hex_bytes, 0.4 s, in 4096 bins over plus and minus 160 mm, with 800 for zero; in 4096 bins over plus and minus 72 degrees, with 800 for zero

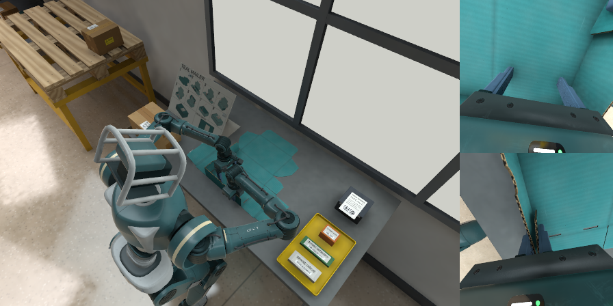R 16 1197 671, 2 100 3, 71 -3 70, 10. L -18 1218 817, 9 99 -10, -71 0 -70, 89. Base. Camera 1234, 0 79 61, 100 1 0

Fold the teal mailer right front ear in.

7FD8228028068017FED218008008008008008002EC800800800
